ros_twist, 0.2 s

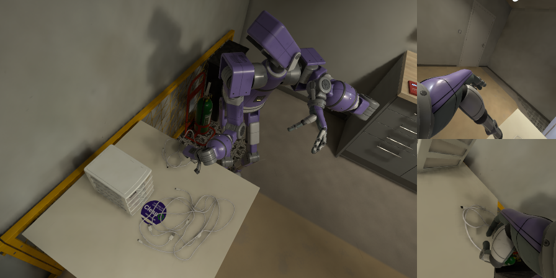R 211 -408 47, -20 13 -97, -77 -63 7, 5, tips 18 33 106, 18 62 108, 6 43 74, -10 40 66. L 467 -56 499, 34 -75 -57, -92 -40 -1, 96, tips 15 12 123, 21 -106 124, 4 -106 125, -13 -107 122. Camera 902 -626 1231, -54 24 -80, 25 96 12

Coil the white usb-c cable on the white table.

right_twist: {linear: {x: -0.009, y: 0.006, z: -0.044}, angular: {x: 0.00, y: 0.00, z: 0.00}}
right_gripper: {position: 0.004}
right_thumb: {thumb_x: 0.000, thumb_y: 0.000, thumb_z: 0.000}
right_index: {index_x: 0.000, index_y: 0.000, index_z: 0.000}
right_middle: {middle_x: 0.000, middle_y: 0.000, middle_z: 0.000}
right_ring: {ring_x: 0.000, ring_y: 0.000, ring_z: 0.000}
left_twist: {linear: {x: 0.000, y: 0.000, z: 0.000}, angular: {x: 0.00, y: 0.00, z: 0.00}}
left_gripper: {position: 0.096}
left_thumb: {thumb_x: 0.000, thumb_y: 0.000, thumb_z: 0.000}
left_index: {index_x: 0.000, index_y: 0.000, index_z: 0.000}
left_middle: {middle_x: 0.000, middle_y: 0.000, middle_z: 0.000}
left_ring: {ring_x: 0.000, ring_y: 0.000, ring_z: 0.000}
